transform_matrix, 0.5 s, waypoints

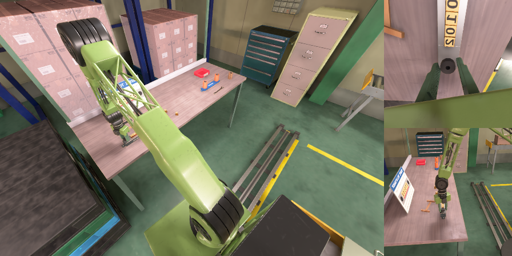R 820 97 47, 0 0 -100, -89 -45 0, 37. Base. Camera 2 145 886, 53 -42 -73, -62 -78 0
matrix: 0.447 -0.895 -0.001 0.820 -0.895 -0.447 0.003 0.097 -0.003 0.000 -1.000 0.047; gripper: 0.037
base: 0.000 0.000 0.000

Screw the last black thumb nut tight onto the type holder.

matrix: 0.955 -0.295 -0.003 0.820 -0.295 -0.955 0.001 0.097 -0.003 0.000 -1.000 0.047
